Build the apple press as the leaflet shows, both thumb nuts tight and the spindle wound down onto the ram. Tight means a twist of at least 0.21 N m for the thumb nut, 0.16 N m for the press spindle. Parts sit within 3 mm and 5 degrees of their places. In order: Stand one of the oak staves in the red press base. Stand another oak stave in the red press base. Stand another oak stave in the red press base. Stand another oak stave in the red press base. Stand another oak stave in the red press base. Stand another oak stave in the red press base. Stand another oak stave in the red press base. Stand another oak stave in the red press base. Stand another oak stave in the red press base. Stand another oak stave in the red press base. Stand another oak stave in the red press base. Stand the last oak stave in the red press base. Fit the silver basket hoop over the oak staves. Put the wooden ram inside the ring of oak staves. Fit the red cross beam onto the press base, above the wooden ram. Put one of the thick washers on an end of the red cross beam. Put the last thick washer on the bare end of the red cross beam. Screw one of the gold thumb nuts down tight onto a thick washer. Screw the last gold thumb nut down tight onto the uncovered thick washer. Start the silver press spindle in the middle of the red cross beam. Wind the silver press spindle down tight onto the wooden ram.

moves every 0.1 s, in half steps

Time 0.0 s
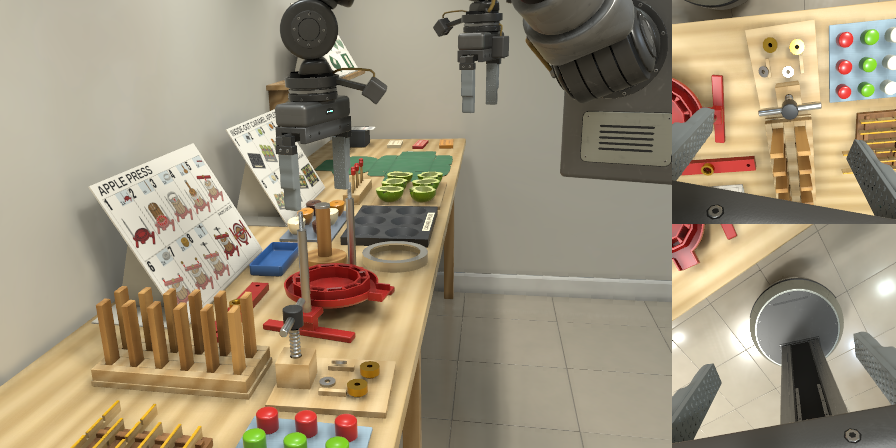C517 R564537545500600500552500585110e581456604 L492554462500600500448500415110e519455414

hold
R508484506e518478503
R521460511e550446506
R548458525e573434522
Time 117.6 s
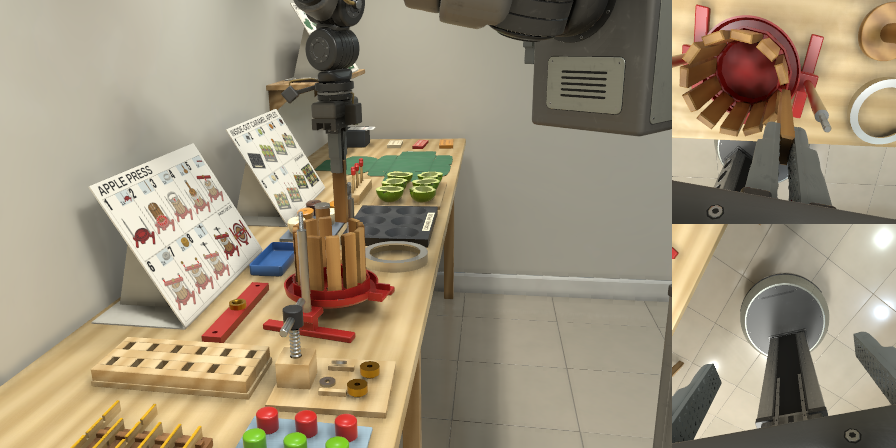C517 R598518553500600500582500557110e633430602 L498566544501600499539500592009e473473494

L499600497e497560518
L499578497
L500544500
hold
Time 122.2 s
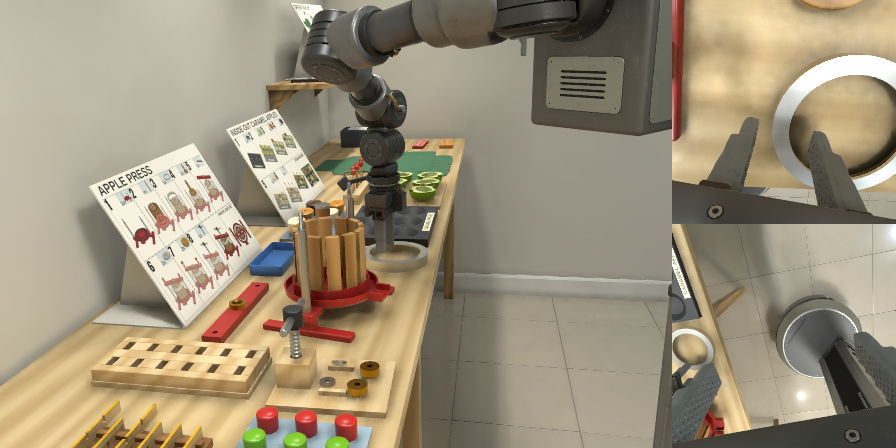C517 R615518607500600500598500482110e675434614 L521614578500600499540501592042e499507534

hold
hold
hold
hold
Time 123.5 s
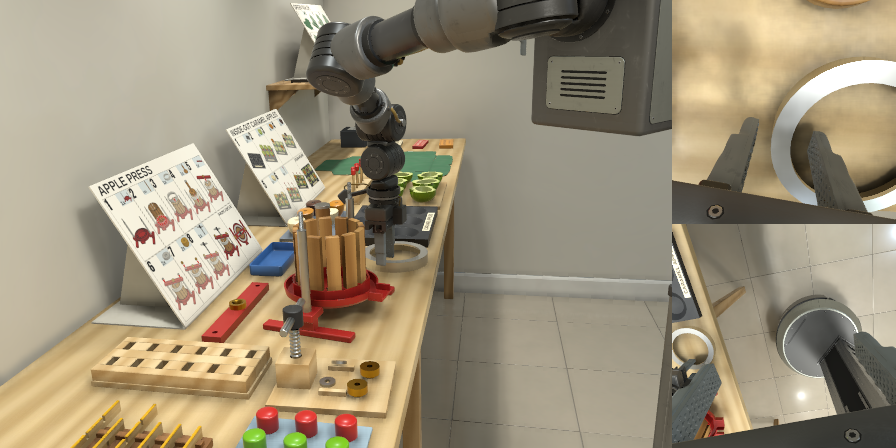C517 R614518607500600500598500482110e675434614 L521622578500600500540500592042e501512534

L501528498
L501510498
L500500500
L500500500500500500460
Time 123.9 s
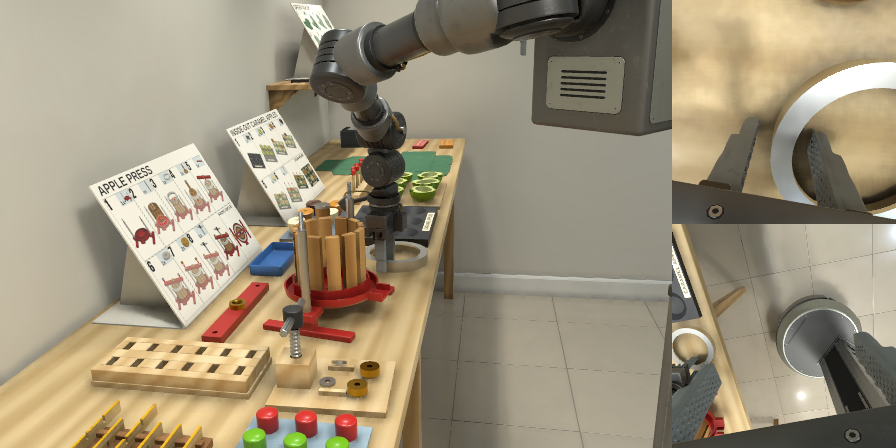C517 R614518607500600500598500482110e675434614 L521624577500600500540500592042e502515534

L500500500500500500460
L500500500500500500460
hold
hold
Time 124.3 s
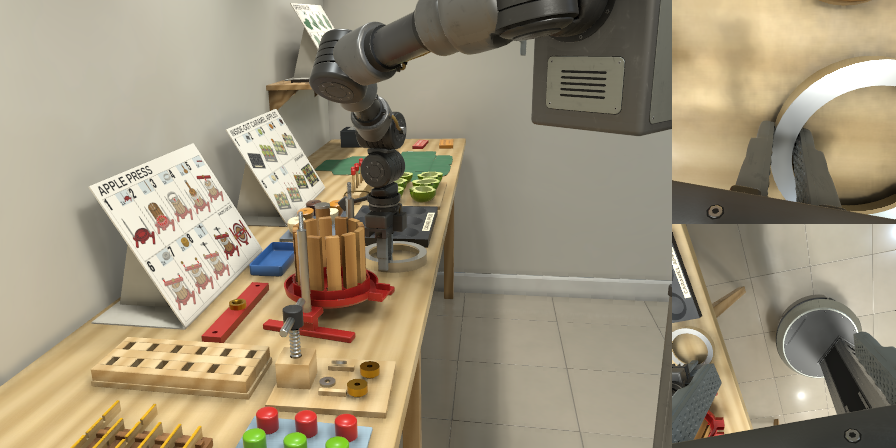C517 R614518607500600500598500482110e675434614 L521624577500600499540501592017e502515534

hold
hold
hold
L500468500
L500434500e476446494
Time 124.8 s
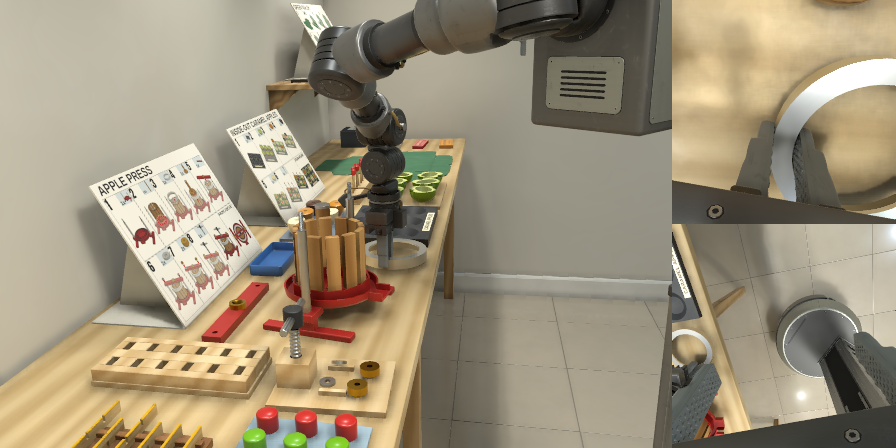C517 R614518607500600500598500482110e675434614 L521623577500600499540501592017e502514534

R501498498 L497402497e466424488
L498388490501498498500e466418488
L495382487
L493382482500496500500
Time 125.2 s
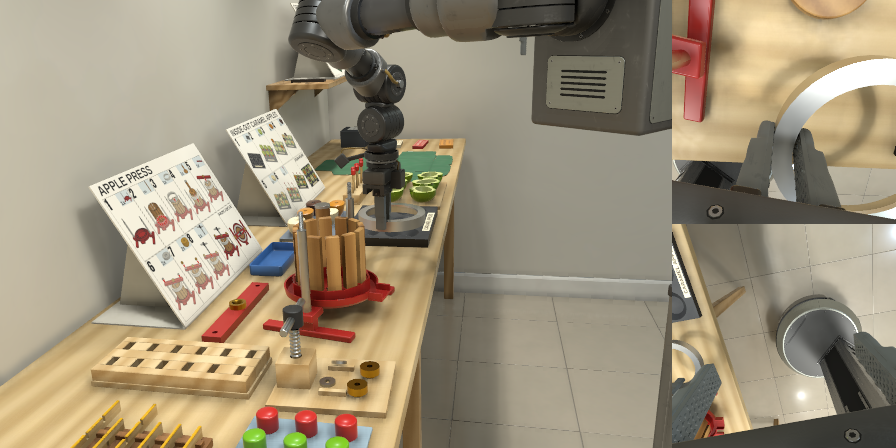C517 R615518607500600500598500482110e675434614 L520598575500600500539500592017e495498531

L489386474500492500500
L485390463498490499500
L480396450498488499500e462422447
L475404437500486500500
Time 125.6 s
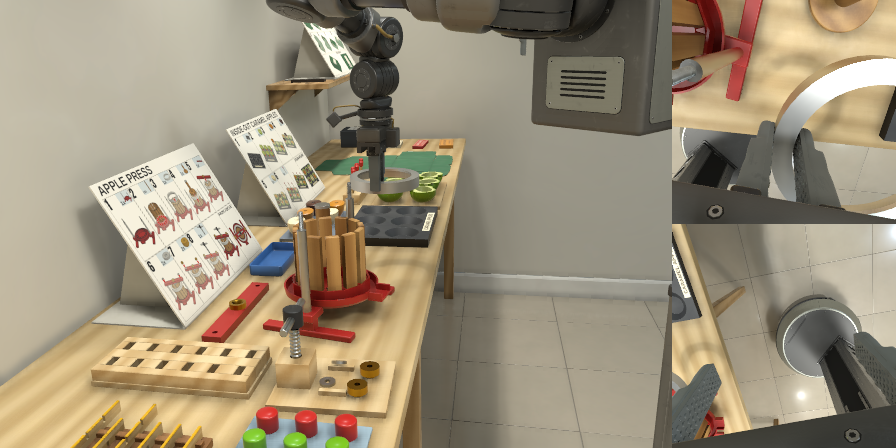C517 R614518607500600500598500482110e675434614 L517576567500600500532500595017e487482523

L468420423500482500500
L462438410499480497500
L460462400499478497500
L456478394500474500500
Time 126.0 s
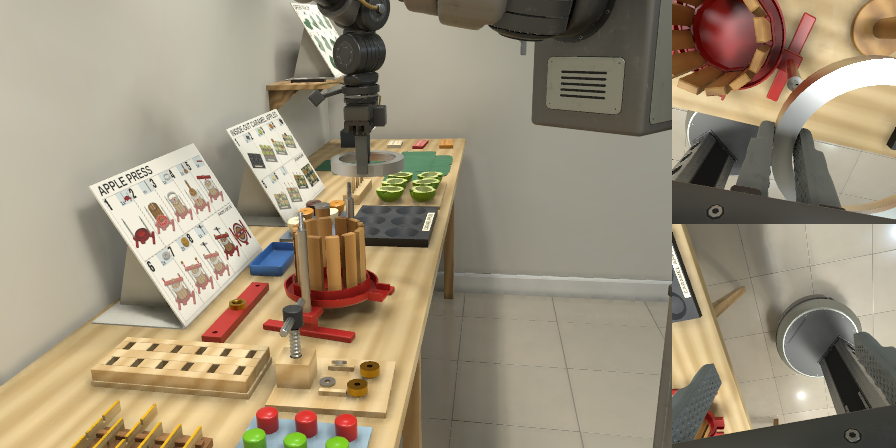C517 R614518607500600500598500482110e675434614 L509565549500600500518500598017e478473505

L455490392500474500500e459494391
L456498390498474499500
L456502390498474499500
L456508394500476500500
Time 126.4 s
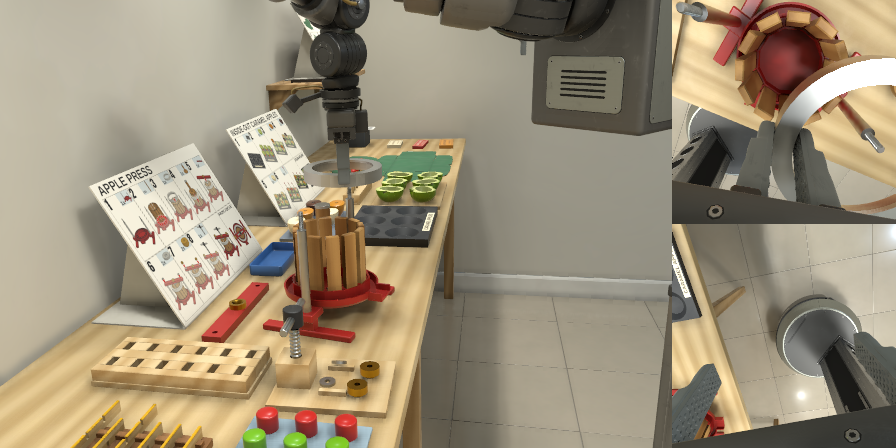C517 R614518607500600500598500482110e675434614 L499565526500600500499500600017e470474482

L461532407500478500500
L470558427500482500500
L485570459
L495564487e497534497
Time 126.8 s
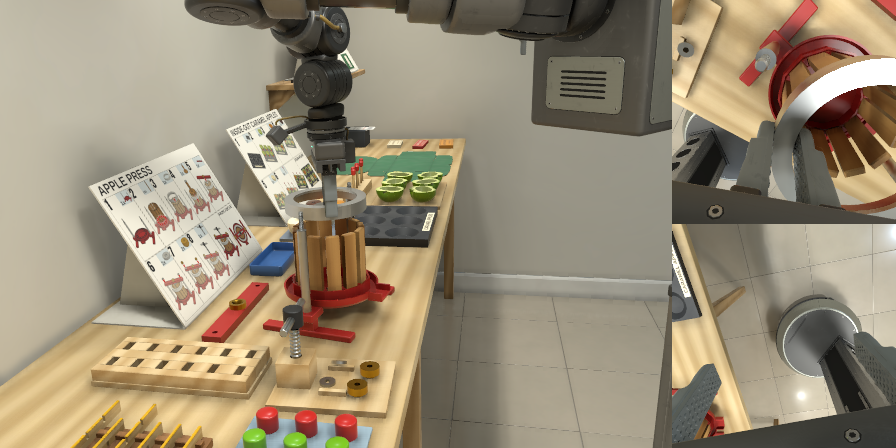C517 R614518607500600500598500482110e675434614 L494577513501600500489500599017e467482466

L500540500
hold
hold
hold
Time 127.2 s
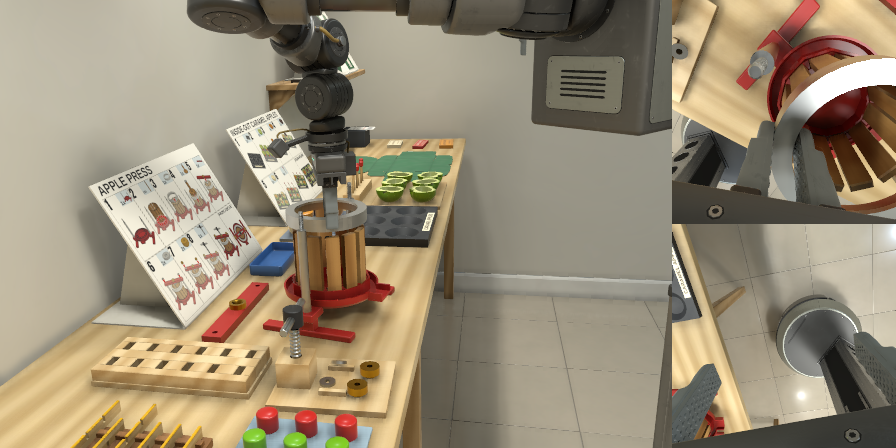C517 R615518607500600500598500482110e675434614 L494580514500600500489500599017e467484467

hold
hold
L503512503
L505522504
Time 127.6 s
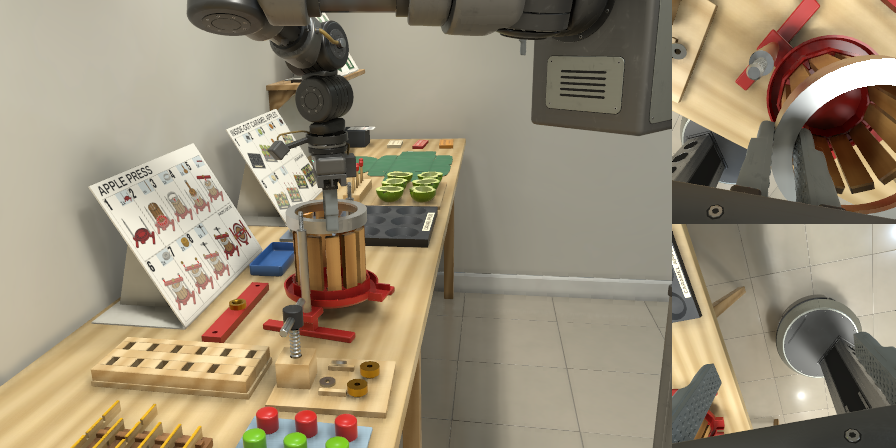C517 R614518607500600500598500482110e675434614 L495582514500600500489500599017e467485467

L504522502
L502516501
L500514500
L500516500
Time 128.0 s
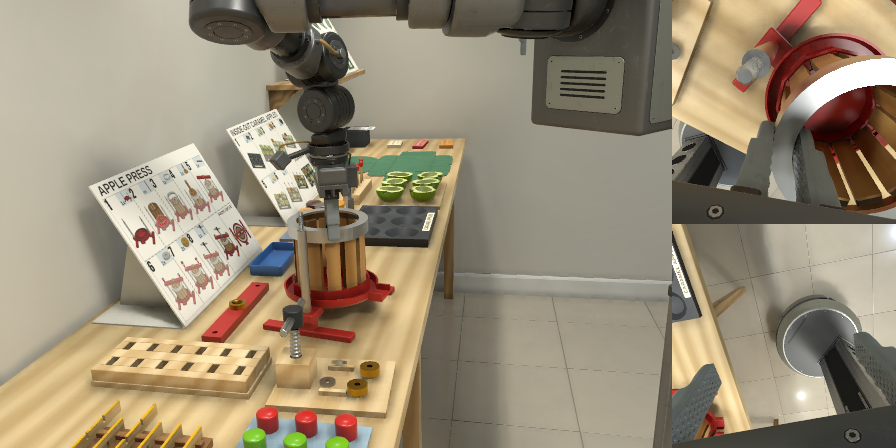C517 R614518607500600500598500482110e675434614 L495586514500600500489500599017e467488469

L500516500
L500514500
hold
hold
